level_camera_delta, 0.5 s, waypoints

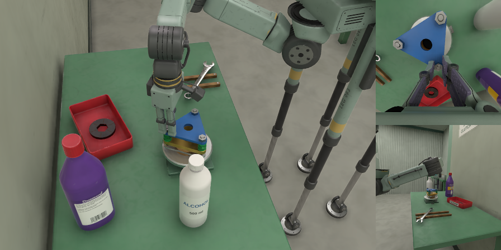R -34 677 630, 0 100 0, -29 0 -96, 17. Base. Camera 816, 1 73 68, 100 -2 0

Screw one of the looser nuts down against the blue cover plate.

R497500496500610500483 B500500500
